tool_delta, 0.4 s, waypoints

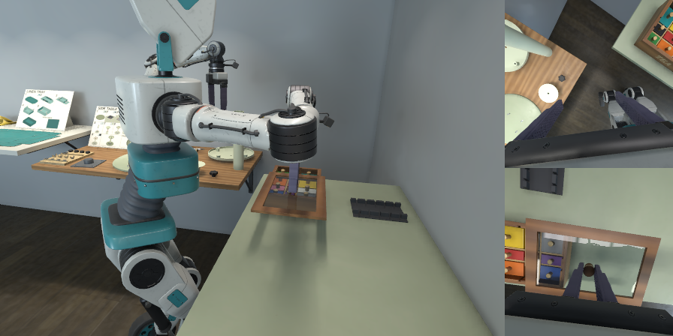R 127 342 847, 0 100 -1, -21 -1 -98, 25. L -152 204 1389, 0 100 0, 46 0 -89, 128. Camera 480, 1 32 95, 100 -2 0

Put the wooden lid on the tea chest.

R493344498501500500475 L500499500500500500500
